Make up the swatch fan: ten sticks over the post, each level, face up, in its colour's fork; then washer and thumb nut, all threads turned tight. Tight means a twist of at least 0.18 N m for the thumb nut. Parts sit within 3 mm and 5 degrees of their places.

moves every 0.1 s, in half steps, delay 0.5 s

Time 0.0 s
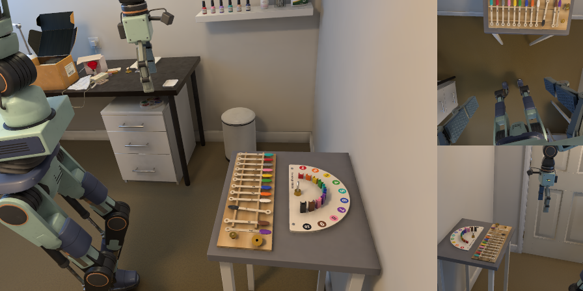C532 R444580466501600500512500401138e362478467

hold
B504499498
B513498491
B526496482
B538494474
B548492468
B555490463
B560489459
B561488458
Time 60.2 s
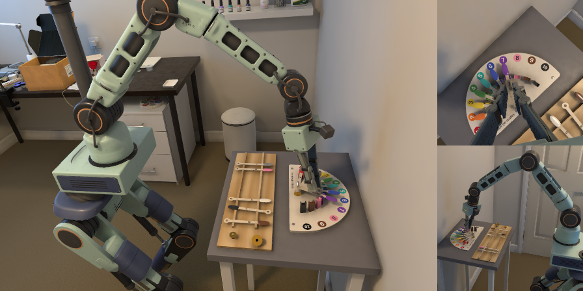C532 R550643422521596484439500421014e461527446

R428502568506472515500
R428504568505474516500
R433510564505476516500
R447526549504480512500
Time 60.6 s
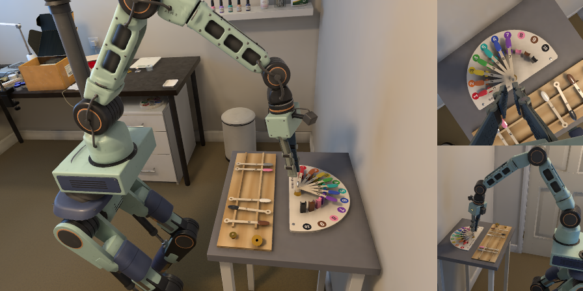C532 R536640436515599492455500411014e452520447

R467542532503486508500
R483542517
R495530506501498502500
R498516501
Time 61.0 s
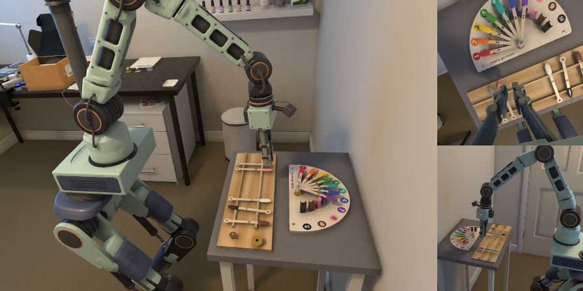C532 R520641451506600498474499403014e447516449

hold
hold
hold
R499508498
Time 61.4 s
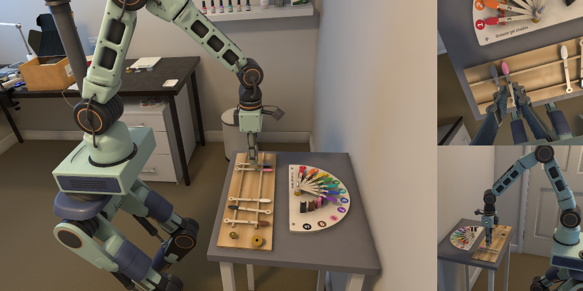C532 R513649457501600500483500401014e450518450

R499516498
R500518500
R500514500
R500508500
R500506500500500500486
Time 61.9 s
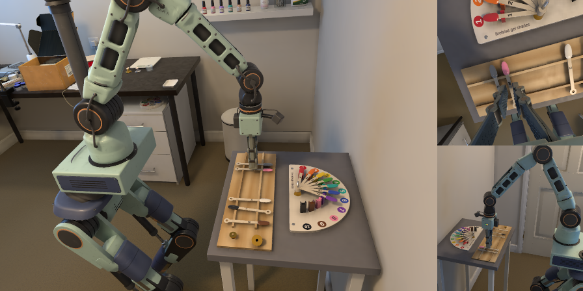C532 R513650457501600500483500401014e451519450

hold
hold
hold
hold
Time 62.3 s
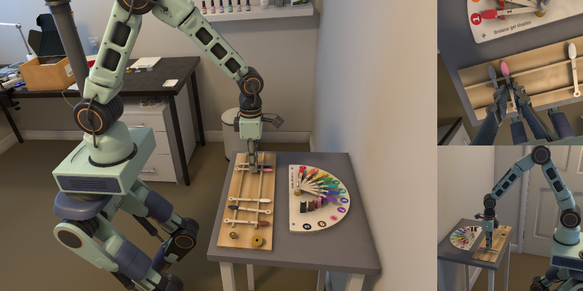C532 R513654457501600500483500401014e453520450

hold
R500498500
R500488500
R502474499
